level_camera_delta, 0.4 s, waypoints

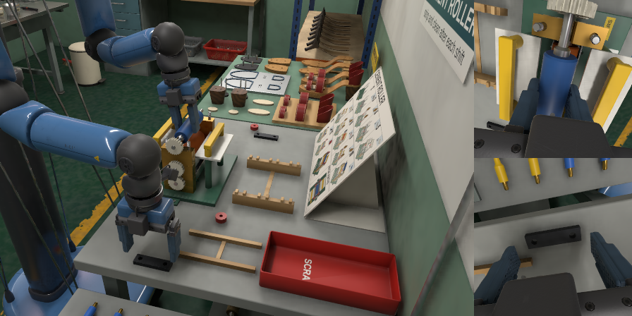R -157 580 559, 0 100 0, -97 0 24, 92. L -113 468 875, 17 98 -6, -96 17 24, 35. Base. Camera 1467, 2 54 84, 100 -3 0

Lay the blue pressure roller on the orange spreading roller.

R500500500 L500508501500500500487
